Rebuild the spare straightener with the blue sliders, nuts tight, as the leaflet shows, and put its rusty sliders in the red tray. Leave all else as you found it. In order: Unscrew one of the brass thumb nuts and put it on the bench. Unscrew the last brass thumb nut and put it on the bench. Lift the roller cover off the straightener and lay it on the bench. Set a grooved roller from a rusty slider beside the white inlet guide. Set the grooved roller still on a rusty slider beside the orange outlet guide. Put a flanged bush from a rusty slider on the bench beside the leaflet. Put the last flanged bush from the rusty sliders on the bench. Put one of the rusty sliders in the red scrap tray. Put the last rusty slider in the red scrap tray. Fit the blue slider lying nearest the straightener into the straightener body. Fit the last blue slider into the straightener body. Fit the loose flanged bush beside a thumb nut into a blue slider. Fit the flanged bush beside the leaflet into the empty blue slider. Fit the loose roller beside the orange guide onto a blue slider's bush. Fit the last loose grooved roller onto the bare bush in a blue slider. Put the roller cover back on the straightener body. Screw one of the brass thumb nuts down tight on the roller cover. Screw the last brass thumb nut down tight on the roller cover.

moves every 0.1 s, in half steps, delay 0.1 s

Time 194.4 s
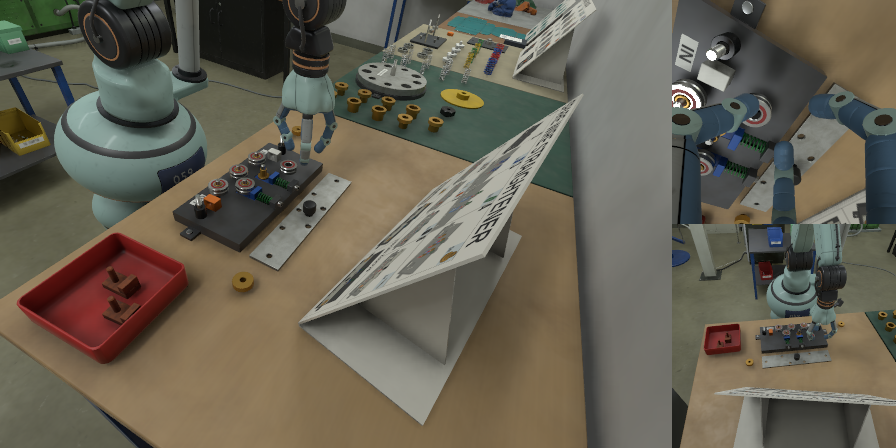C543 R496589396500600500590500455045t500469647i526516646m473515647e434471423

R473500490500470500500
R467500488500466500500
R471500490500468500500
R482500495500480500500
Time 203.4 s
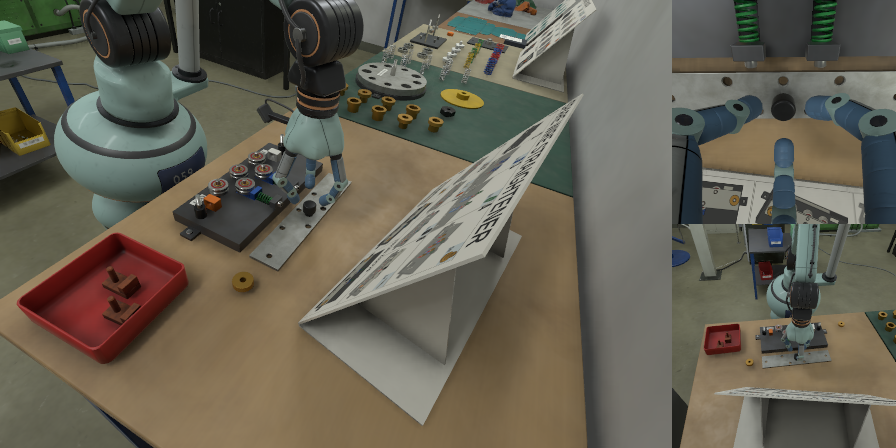C543 R500592366500600500584500555036t500473646i522513646m478513646e444479410

R500526500t500500501i500499500m501500500
R500518500t500505499i494496498m506497498
R500510500t500497501i504503502m494504502
Rm493504503
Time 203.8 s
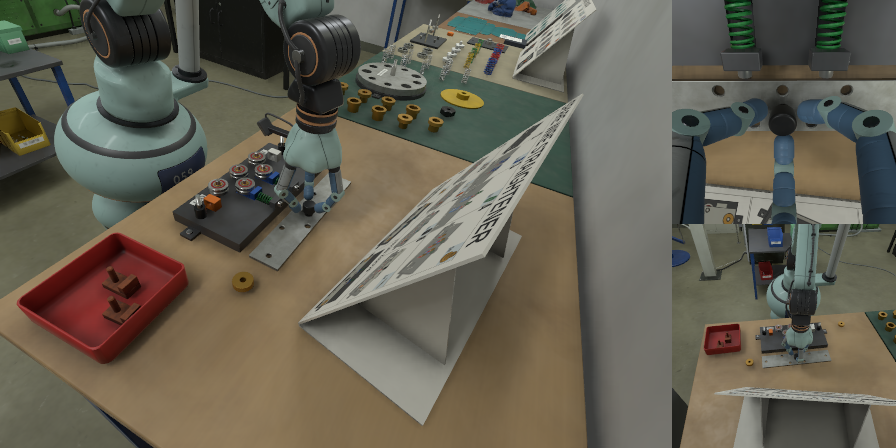C543 R500598366500600500583500555027t500477646i518510644m483510645e446481409

Rm492504503
Rm497501501
R500500500
Rt500504500i496497500m505497499
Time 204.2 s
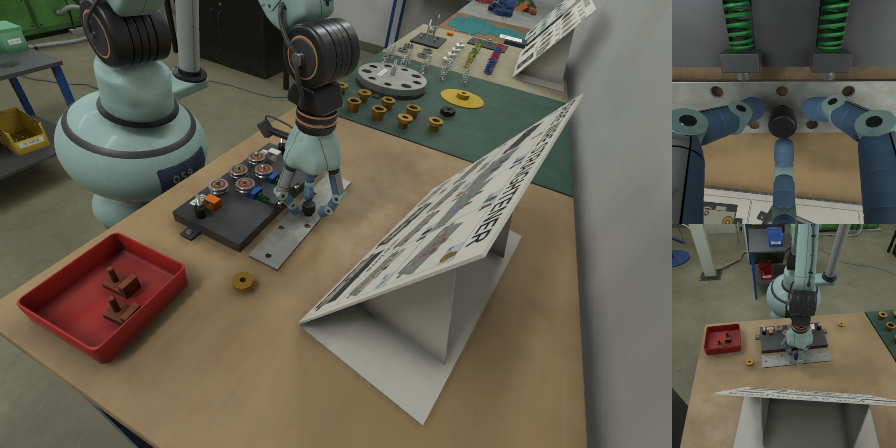C543 R500598366500600500584500555036t500474646i522513646m476514647e446481408

hold
Rt500504500m505497500
Rt500504500i496498500m504498500
Rt500504500i496498500m504498500
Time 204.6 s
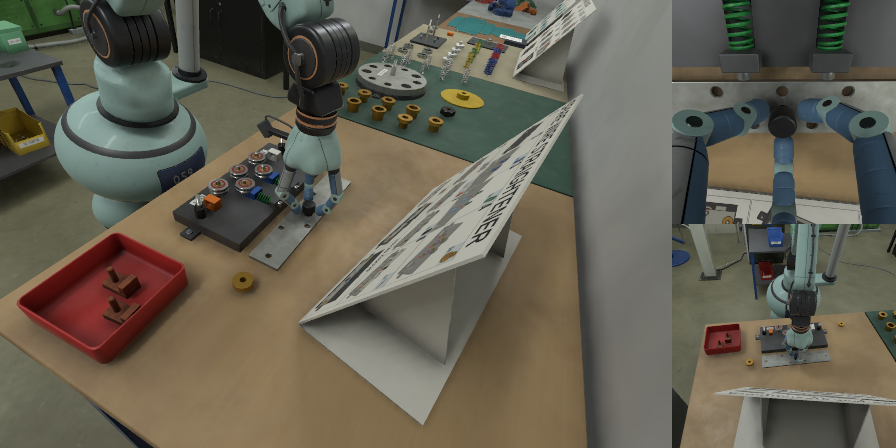C543 R500598366500600500584500555027t500478646i518510646m481511647e446481408

Rt500504500i496498500m505498500
Rt500504500i496498500m501500500
Rt500499500i496498500
Rt500505498i494496497m508495496
Rt500516492i481489487m522487487
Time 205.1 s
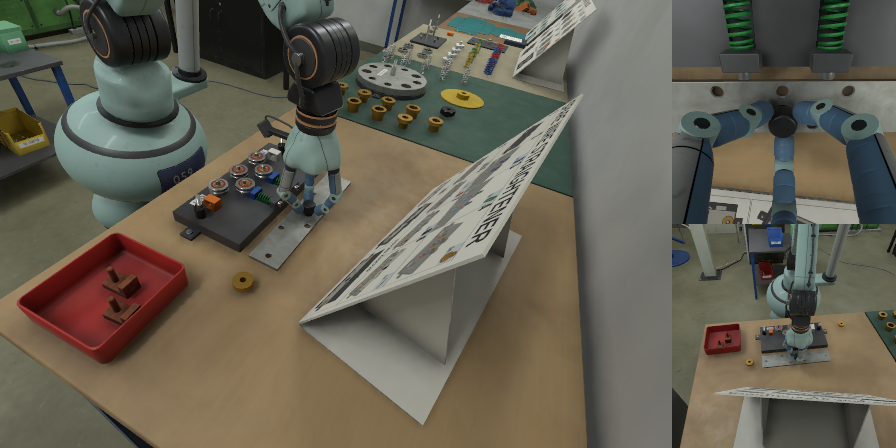C543 R500598366500600500584500555020t500481646i514508647m483510647e446481408

Rt500523488i474485480m529483480
hold
R500494500i475486482m527484481
R498482500
R498466502
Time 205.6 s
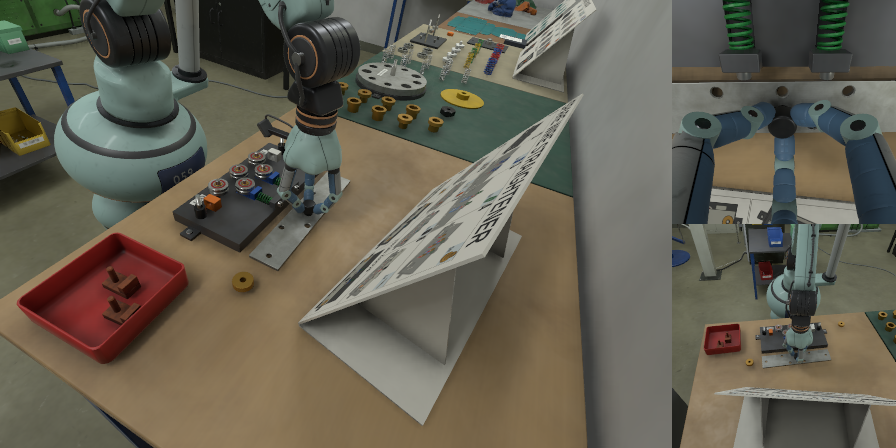C543 R500598366500600500584500555017t500483646i513507646m485509646e446481409

R496454502
R488444507t500523486i472484478m530481477
R473436512t500526484i469482475m533480474
R454444523t500529482i467481471m535478470
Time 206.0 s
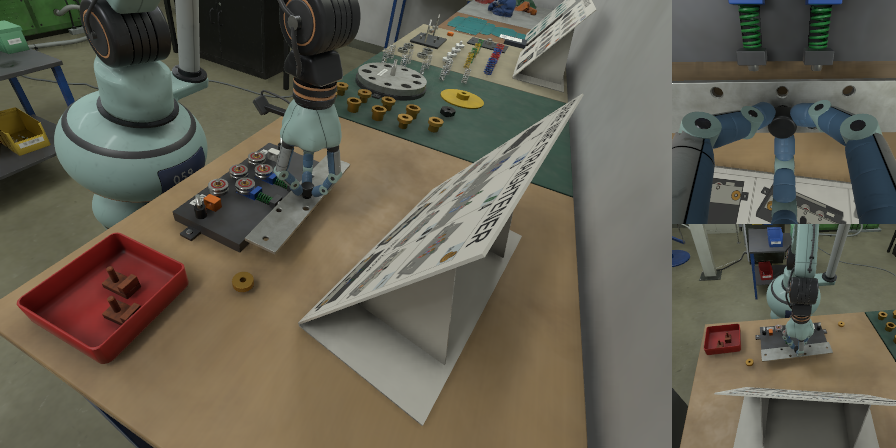C543 R498587367500600500583500555016t500483646i512507646m485509646e442477412

R436464534
R425482541
R421492541
R427498538
